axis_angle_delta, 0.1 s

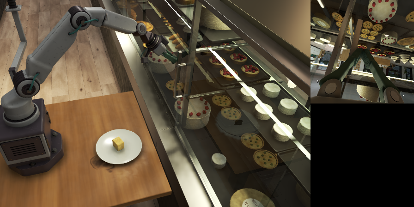R 640 106 1010, 71 -4 -71, 5 100 0, 0. Camera 245 -871 1632, 24 73 -64, 96 -29 2

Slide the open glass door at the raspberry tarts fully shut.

position: -1.4 0.5 0.1; rotation: 0.13 0.58 0.81 1.3; gripper: 0.0
